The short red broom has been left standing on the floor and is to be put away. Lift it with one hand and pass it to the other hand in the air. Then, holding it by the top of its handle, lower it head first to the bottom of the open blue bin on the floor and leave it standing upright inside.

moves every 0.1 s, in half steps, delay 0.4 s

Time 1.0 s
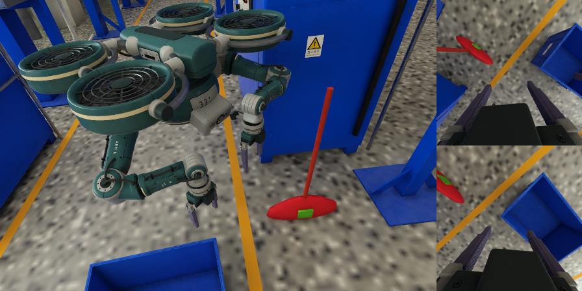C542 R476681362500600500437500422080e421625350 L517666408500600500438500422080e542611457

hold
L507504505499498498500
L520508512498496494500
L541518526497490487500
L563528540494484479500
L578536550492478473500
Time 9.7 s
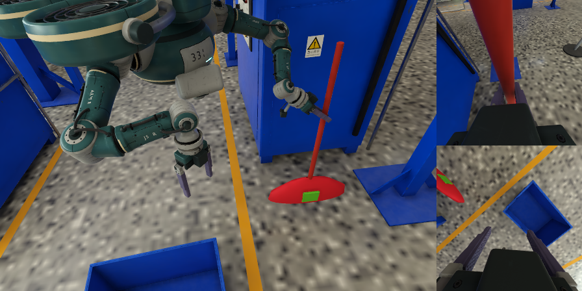C542 R475639362500600500437500422080e421583349 L593652451578562506508500400020e543581492

hold
hold
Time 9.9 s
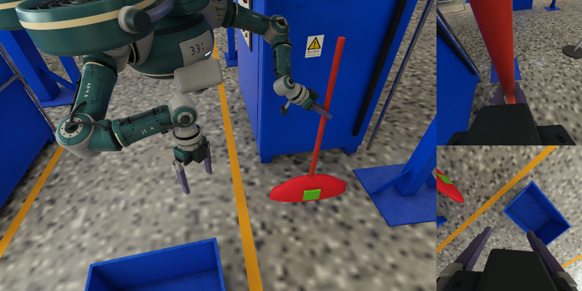C542 R476637362500600500437500422080e421580350 L594649451578562506508500400020e543579492

hold
R508492497499498497500
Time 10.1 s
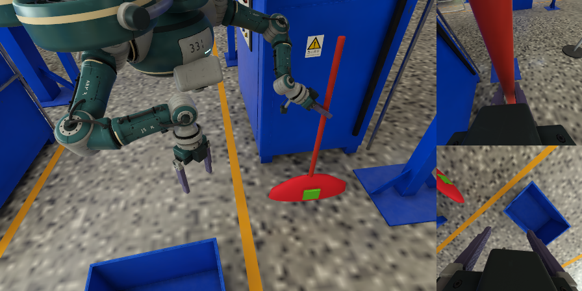C542 R475637362500600500438500422080e421580350 L593649451578563506508500400020e543579492

R516484494500496494500 L501494498
R531470489500494489500 L502486496
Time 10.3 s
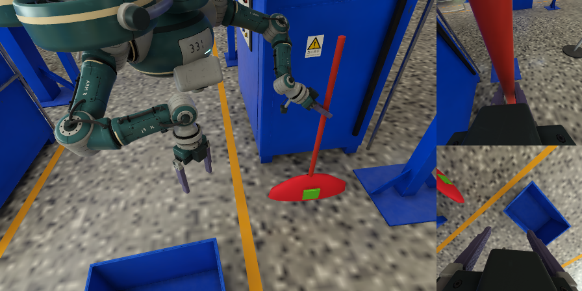C542 R475637362500600500437500422080e421580350 L594649451578562506508500400020e543579492

R544456484500492485500 L498482495500502500500
R561438478499488476500 L494476489500508500500
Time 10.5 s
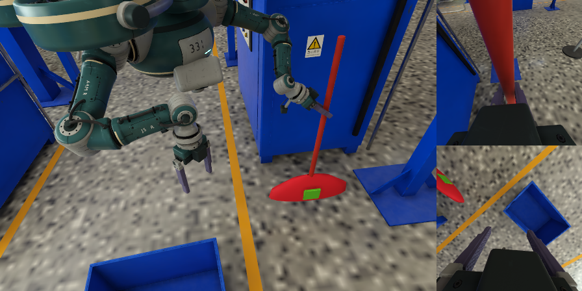C542 R476636362500600500438500422080e422580350 L593649451578562506508500400020e543579492

R572424474500484470500 L488472482501516498500
R577416471499482467500 L482468471499526497500
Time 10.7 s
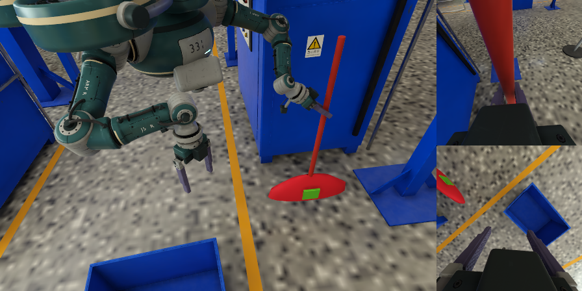C542 R477634361503600500439502421080e422579349 L593649451578562506508500400020e543578492

R577414471498480464500 L477466462498532499500
R574416474498480464500 L470464453499536502500
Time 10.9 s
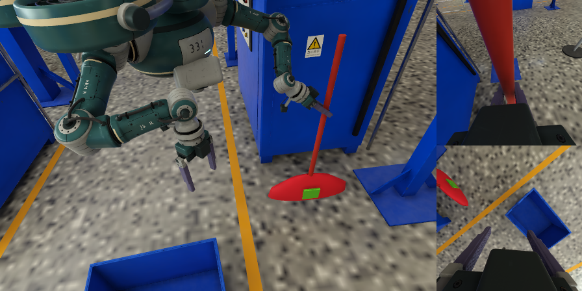C542 R482629359509600500442505419080e424578348 L593647450578563505507500400020e544577493

R566418476499480465500 L463464448500538500500
R559420477500480463500 L459466442499538497500e504480506
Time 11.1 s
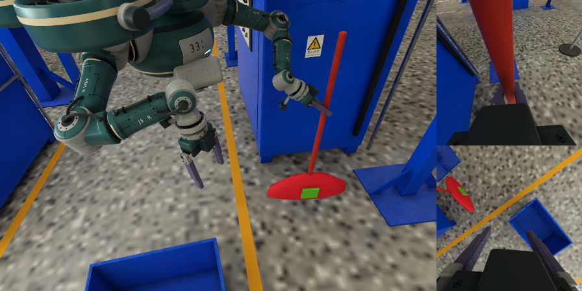C542 R490621356520598501448511415080e425575347 L591644448578562500500500400020e544576495

R554422479498482462500 L455466436498538499500e505482498
R550426480498482464500 L449466429500538500500
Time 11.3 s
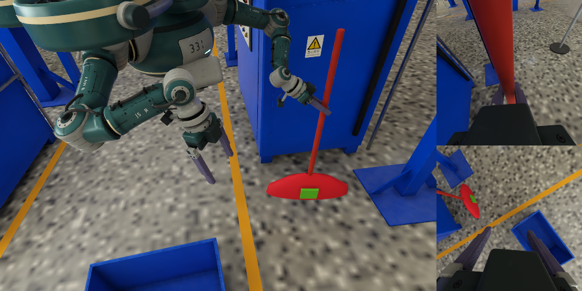C542 R498612353532595502456517412080e427573347 L589641444577563490488500401020e544574498

R546428483498480464500 L442466426500538500500
R538430486500480463500 L440466421498538499500
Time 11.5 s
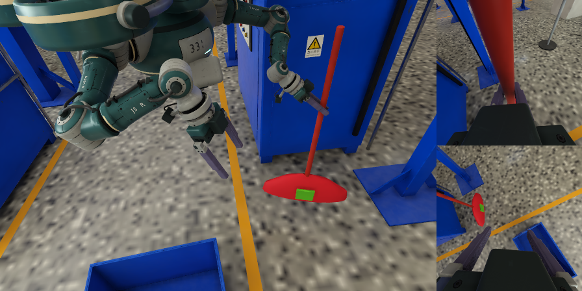C542 R504604351543590505465522409080e428572346 L584637438575562480474500403020e544572498

R532432485500482463500 L438466415497538501500
R525436487498482462500 L434468414497538501500e509490463
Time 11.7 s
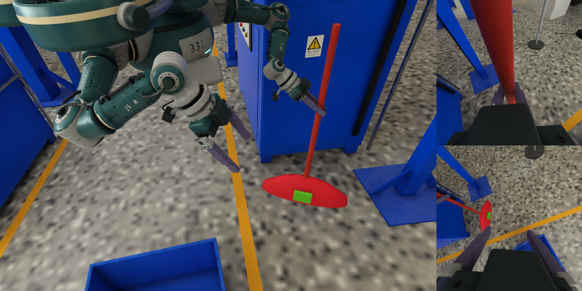C542 R510596349554584508474525407080e428571346 L580634431572562470461500408020e545570498

R522438490498482464500 L432466413498538499500e510488456
R515440491498480464500 L431468411498538499500e508488449
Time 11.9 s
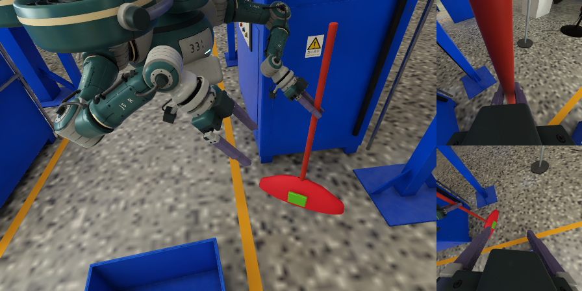C542 R514589347563576512484527405080e428570346 L574631424568562461449501414020e545570496

R509444493499480465500 L428470407498538499500e506490444
R502448494500480463500 L425472406497540501500e503488441
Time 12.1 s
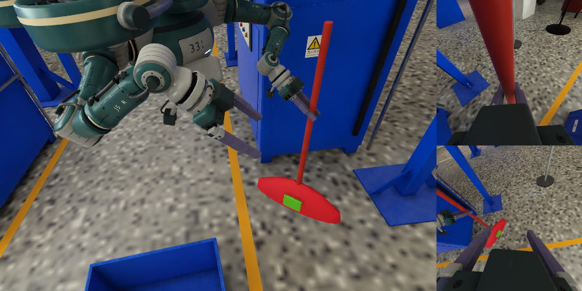C542 R517582346572568516494529404080e428571346 L567628415561563452438500422020e546569492

R497450497500482463500 L425474406498540499500
R492452499499482465500 L426476406498538499500
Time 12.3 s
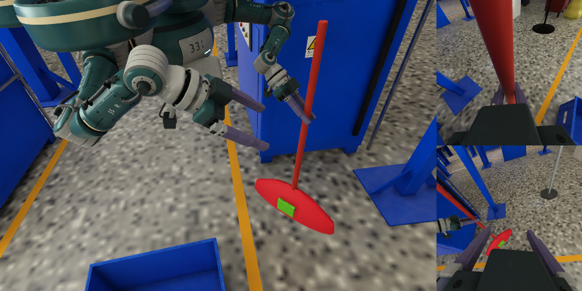C542 R519574345580556522507528404080e428571346 L558624404552563442426500433020e547568487

R487454501498480464500 L426476406498538499500
R480456502498480464500 L425476406497538501500e486482429
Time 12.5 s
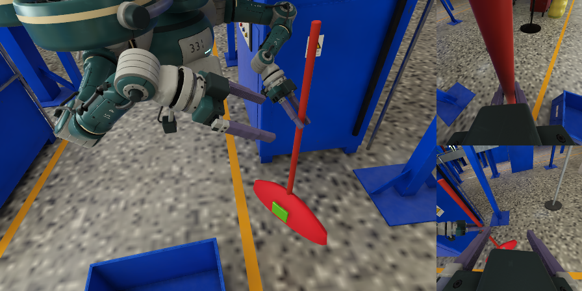C542 R520570344583548527515527405080e427572346 L552622396546563437419500441020e548567480

R474462504499480465500 L427480409497538501500e482480430
R470466505499480465500 L430484412498536499500e477478430
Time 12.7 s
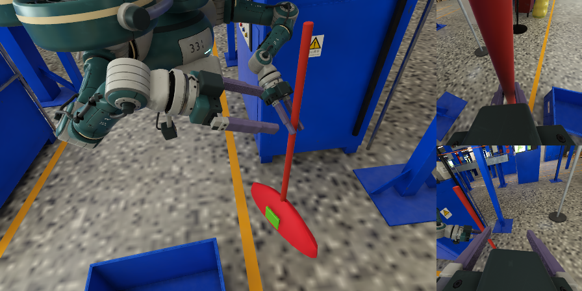C542 R519565344587537532524524406080e427574347 L545620387536563431412500453020e547566473

R465468505499482467500 L433488416498536499500
R463472506500484470500 L441488423498532499500
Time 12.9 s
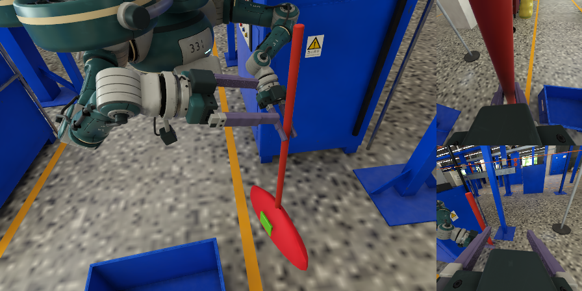C542 R517560344589526539534520408080e426576348 L537617377527563427406500466020e546564466

R465478507500486474500 L451492436498528499500
R471486507500488478500 L464496452501522498500
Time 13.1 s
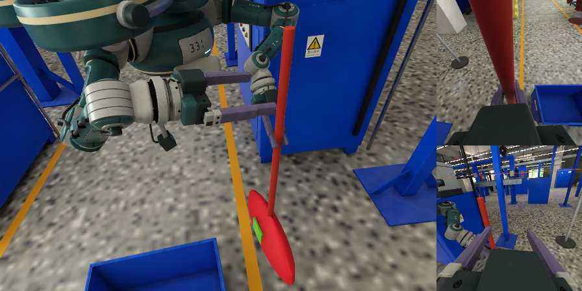C542 R514556345588515545543515411080e426578348 L529616367516563424402499479020e544562459

R476488505499490482500 L474496463501518498500
R483492504498492488500 L485496474498512499500
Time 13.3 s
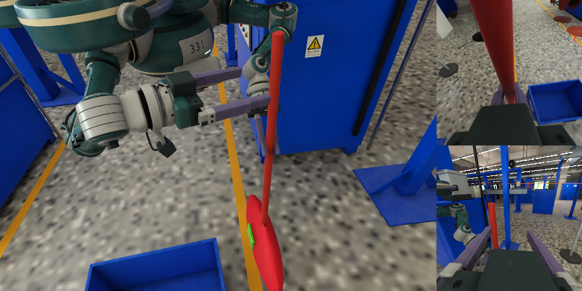C542 R511553345586505550549509413080e426580349 L522615359506563422400499491020e541560452

R488496502500494494500 L490496483498506499500
R496498500501498498500
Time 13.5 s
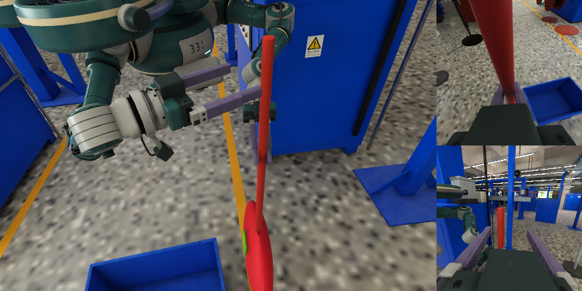C542 R507551346584498554554505416080e426582350 L517614353499562422400499501020e538559447

hold
hold
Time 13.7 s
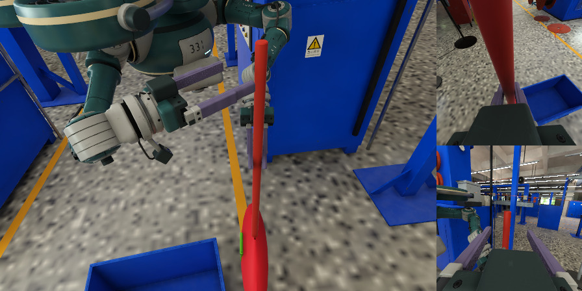C542 R505550346582493557557501418080e426582350 L515614349494563422400499507020e536557445

hold
hold
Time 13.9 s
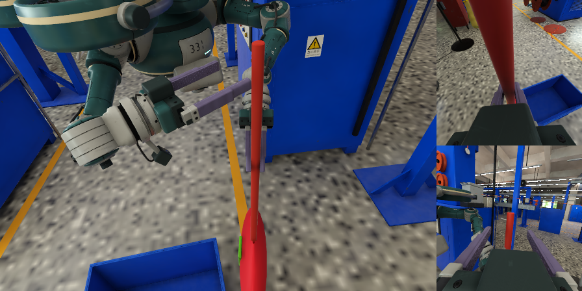C542 R504550346581492558558500419080e426582350 L514614348493562422400500508020e535558444

L500498500
R507500505
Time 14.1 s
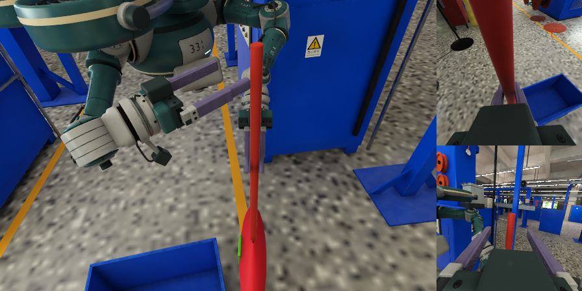C542 R504550346581492558558500419080e426582350 L514614348493563423400500508020e535557444

R517502511
R536506522500500500472
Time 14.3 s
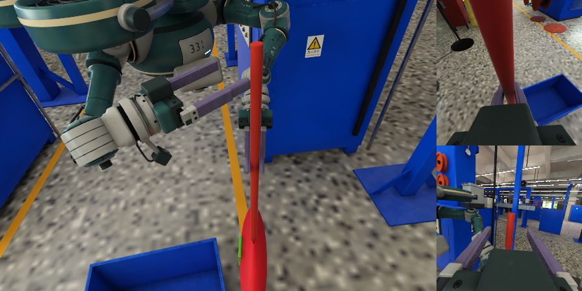C542 R504550346581492558558500419080e426582350 L514614348493562422400500508020e535558444

R555510534
R561510541e525510508
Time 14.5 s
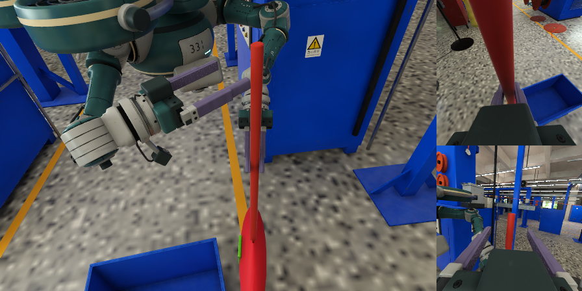C542 R504550347581492558558500419080e426582350 L514614348493563423400499508020e535557444

R554510538
R540506528
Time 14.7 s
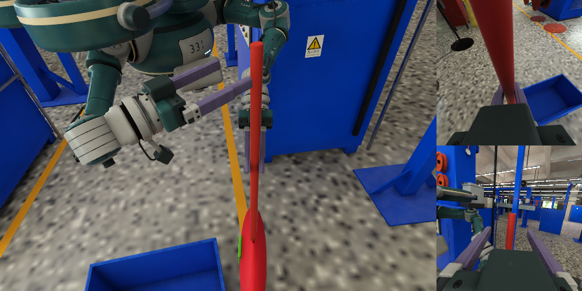C542 R506550348581492558558500419080e428583351 L514614347494562422400500508020e535558444

R527504518
R516502509
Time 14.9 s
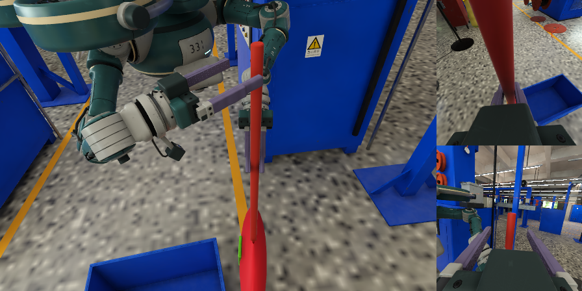C542 R514551353581492558558500419079e431585352 L514614348493563423400499508020e535557444

hold
R502500501
